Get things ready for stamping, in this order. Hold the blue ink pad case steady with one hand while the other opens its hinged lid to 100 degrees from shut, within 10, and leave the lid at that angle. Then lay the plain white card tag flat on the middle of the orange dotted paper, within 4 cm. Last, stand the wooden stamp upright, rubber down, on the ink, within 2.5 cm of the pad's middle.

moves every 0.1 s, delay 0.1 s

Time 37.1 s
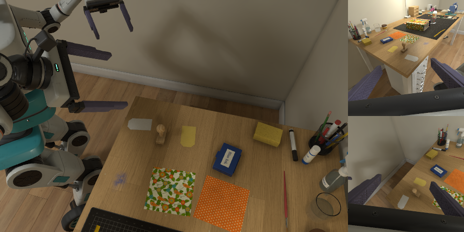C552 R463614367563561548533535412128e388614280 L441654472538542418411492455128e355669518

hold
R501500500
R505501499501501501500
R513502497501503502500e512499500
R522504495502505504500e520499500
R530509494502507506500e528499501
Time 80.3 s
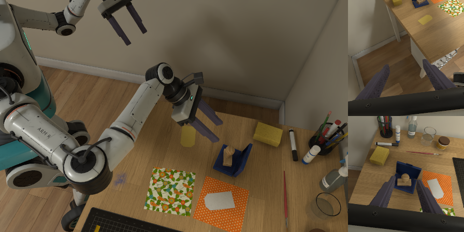C552 R533670364565573480471500404055e454623311 L462662474551576461439500421087e377665507

hold
hold
hold
hold
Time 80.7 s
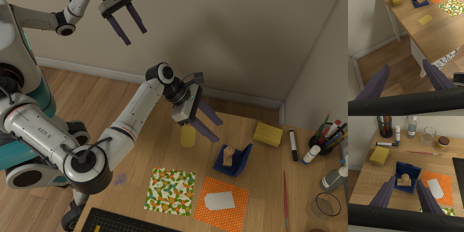C552 R533670364565573480471500404055e454623311 L462662474551576461439500421087e377665507

hold
hold
hold
hold
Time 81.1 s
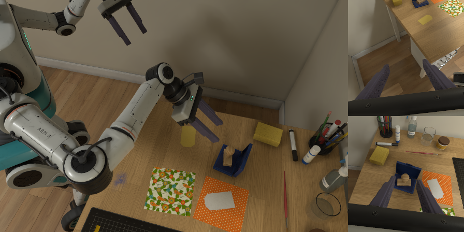C552 R533670364565573480471500404055e454623311 L462662474551576461439500421087e377665507

done
